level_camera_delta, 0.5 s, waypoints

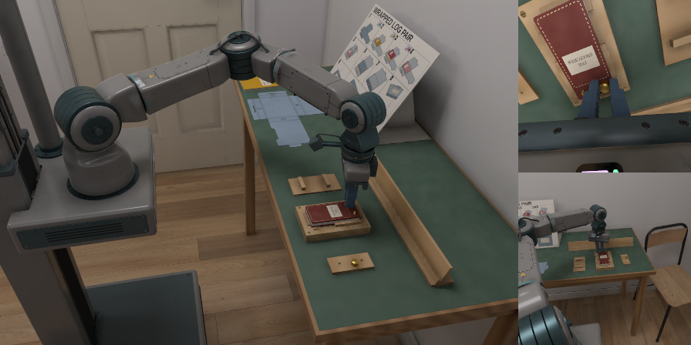R 205 664 765, 1 100 -1, 9 0 100, 13. Base. Camera 715, 0 61 79, 100 0 0

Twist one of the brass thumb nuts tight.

R499503502501542500515 B500500501
